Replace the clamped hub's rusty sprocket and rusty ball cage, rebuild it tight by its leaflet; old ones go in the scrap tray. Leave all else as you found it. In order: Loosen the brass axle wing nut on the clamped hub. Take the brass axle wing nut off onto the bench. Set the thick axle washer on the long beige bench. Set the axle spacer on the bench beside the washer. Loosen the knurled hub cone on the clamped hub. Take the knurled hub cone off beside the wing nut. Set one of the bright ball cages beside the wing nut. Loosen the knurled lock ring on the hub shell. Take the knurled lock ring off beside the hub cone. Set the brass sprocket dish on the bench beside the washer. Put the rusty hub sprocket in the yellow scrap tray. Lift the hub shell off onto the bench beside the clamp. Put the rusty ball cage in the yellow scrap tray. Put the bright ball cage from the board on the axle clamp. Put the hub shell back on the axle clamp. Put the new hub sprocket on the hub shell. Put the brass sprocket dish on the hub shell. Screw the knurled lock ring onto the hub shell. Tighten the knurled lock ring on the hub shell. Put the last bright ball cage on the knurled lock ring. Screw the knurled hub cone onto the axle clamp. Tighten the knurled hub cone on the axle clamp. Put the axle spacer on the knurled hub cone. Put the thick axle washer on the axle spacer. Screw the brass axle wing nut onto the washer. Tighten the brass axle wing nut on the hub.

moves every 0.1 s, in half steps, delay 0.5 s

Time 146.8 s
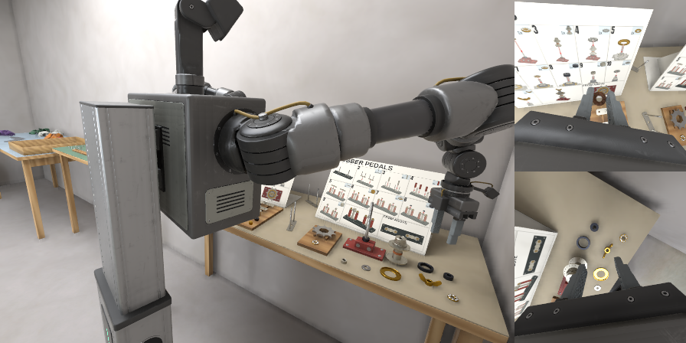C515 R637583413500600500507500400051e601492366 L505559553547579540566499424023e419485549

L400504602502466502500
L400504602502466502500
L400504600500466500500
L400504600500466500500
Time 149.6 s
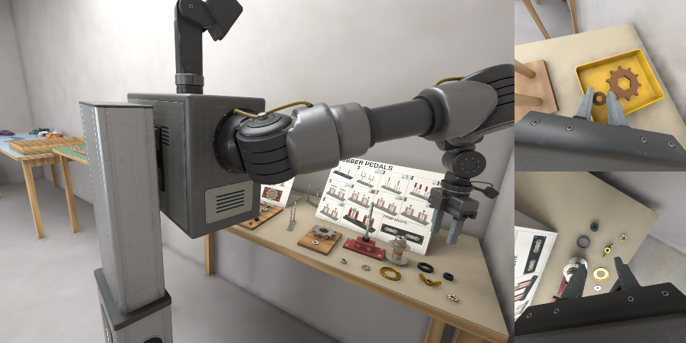C515 R637583413500600500507500400051e601492366 L425605630474579556591500541023e406519552

L503500518
hold
hold
hold
hold
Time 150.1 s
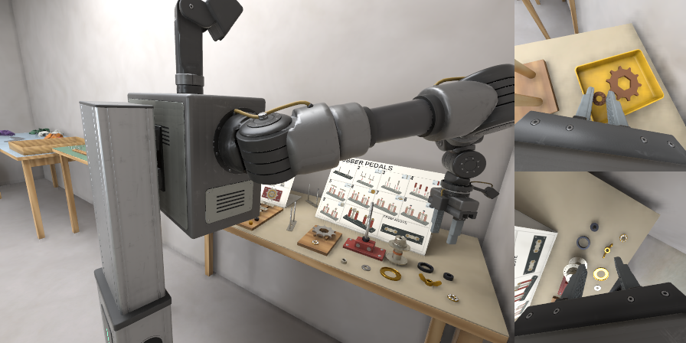C515 R637583413500600500507500400051e601492366 L425605631474579556591500542023e407519552

hold
hold
hold
L500520500
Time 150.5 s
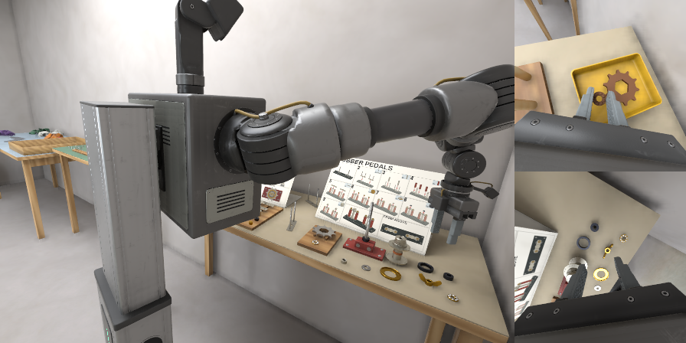C515 R637583413500600500507500400051e601492366 L425605633473579555590500544023e410520553

L500540500
L500554500
L502548500
L502530500
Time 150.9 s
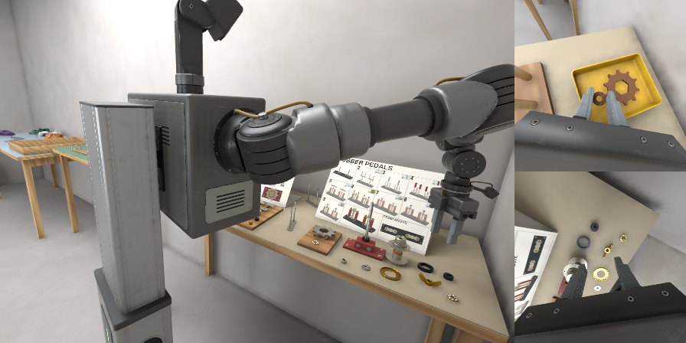C515 R637583413500600500507500400051e601492366 L425605633473579555590500544023e410520553

L500510500
hold
hold
hold
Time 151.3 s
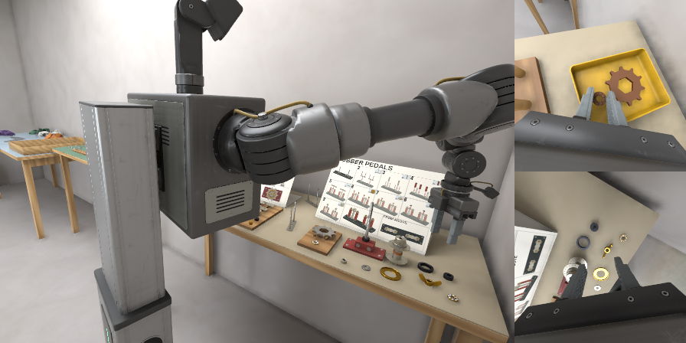C515 R637583413500600500507500400051e601492366 L425611633473579555590500544023e412524553

L500500500500498500510
L500500500500498500508
L498502498500500500500
hold
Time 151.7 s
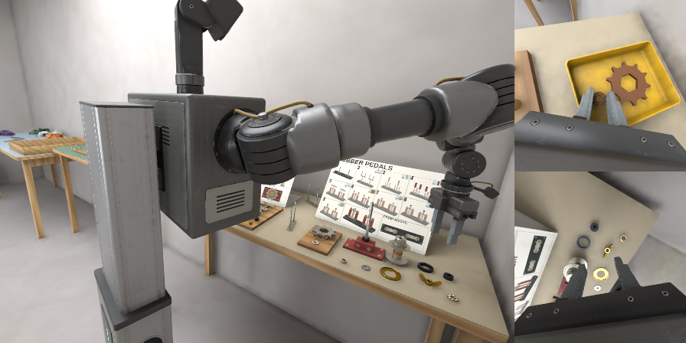C515 R637583413500600500507500400051e601492366 L425615633473579555590500544023e414526553

R488502505500496498485 L498488500
R469508516500488494500 L500464500e490470501
R441516529501478486500 L500436500
R414524541504468478500 L500418500
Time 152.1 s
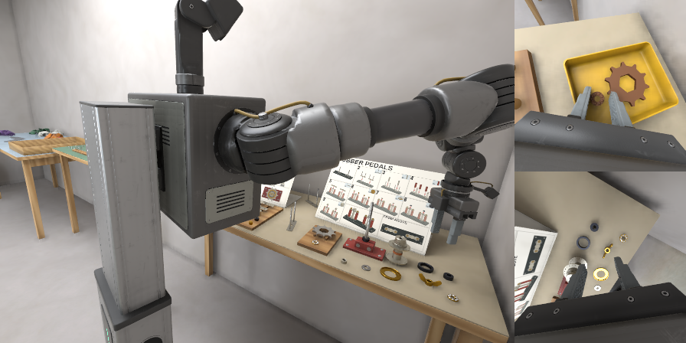C515 R637583413500600500507500400051e601492366 L426615633473579555590500544033e414526553

R394530550506460474500e505518490 L498408500
R387532555508458475500e506524506 L500406500
R387532557510456475500 L500408500
R387532559512456477500 L500408502
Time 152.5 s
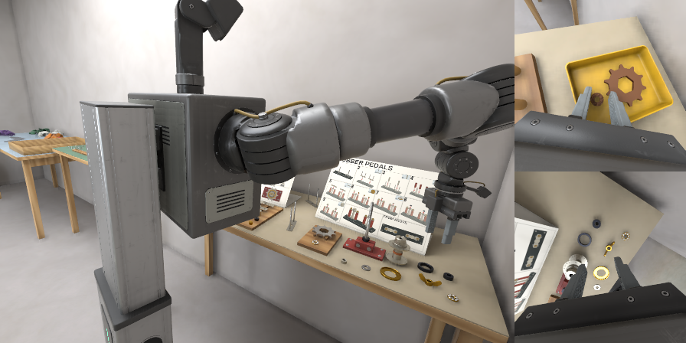C515 R633584415503600500512500401044e601492365 L425611633473579555590500544031e413524553

R385532559516456477500 L502406498500500500500
R385532559516458477500 L505406490500502500500
R383532559518458479500 L519420469500508500518
R383530561520458482500e481538607 L535444441500518500500e461470487
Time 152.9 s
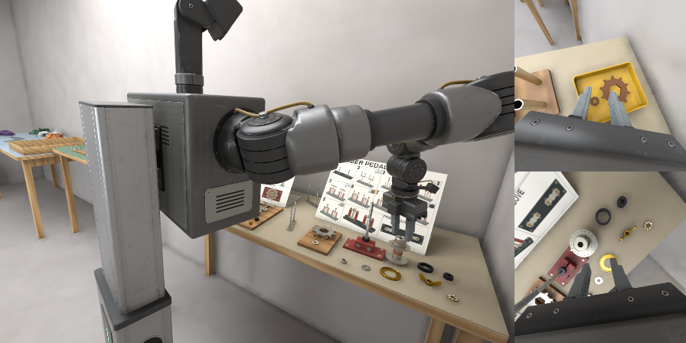C515 R612590425520598507538499407036e602495364 L425593633473579555590500544031e407514552

R385530559522458482500e473546610 L553476414500526500500
R387528559521458484500e465548616 L560500398500530500500
R400524550519464487500e464550599 L565516391498532502500
R423518540515472491500e468544572 L569522387498534502500
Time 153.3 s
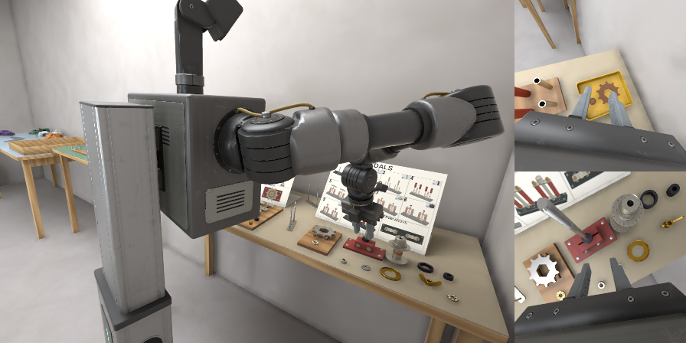C515 R589596437531592525564499423036e601499377 L426574632474579556590499543031e403506551

R454510522510484495500 L569524387500532500500e498490498
R481506509 L569524385498532500500e508486501
L567522389498532500500e522490506
L558522404498528500500e528486506
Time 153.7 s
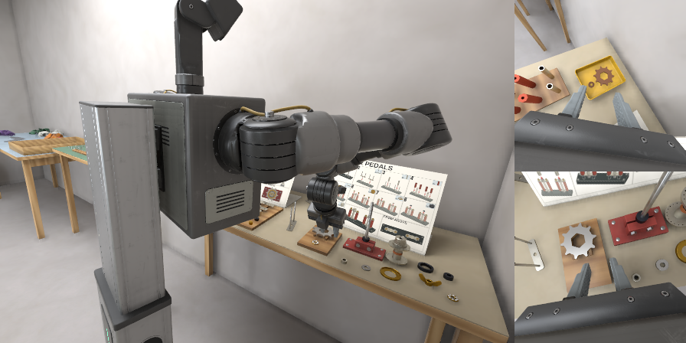C515 R566602448531583547583500445036e596508399 L437569614485578560597499526049e395502549

L544530429498524500500e526488506
L525540458498520500500e512502503
L512538479498514500500e498512502
L503522492e496514502
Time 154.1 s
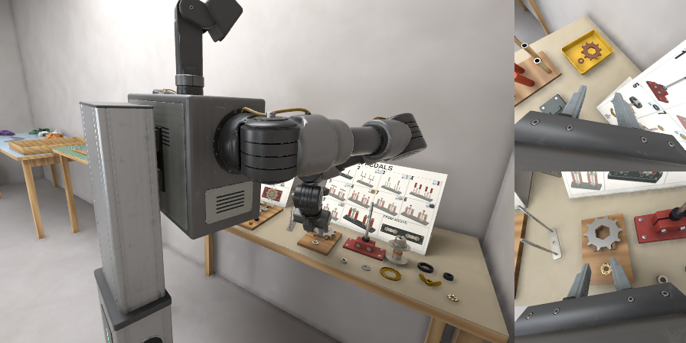C515 R557604452529579554588500453036e591514410 L452574590500578562600500501049e395501548

Le496502500
hold
hold
hold
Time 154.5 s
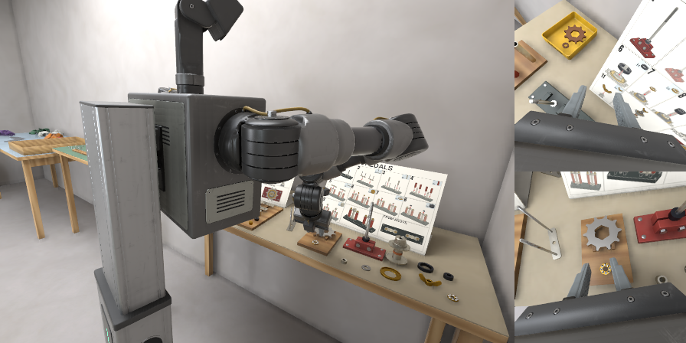C515 R557604452529579554588500453036e591514410 L458580580508578561599500487049e399500549

hold
R506518500
R514536501500498498500
R514546499
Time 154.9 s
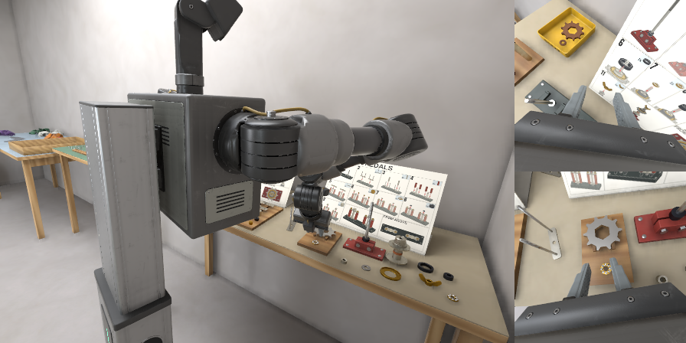C515 R557604452529579554588500453036e591514410 L458581579509579561599500486049e398501549

R508542497
R502526498
hold
hold
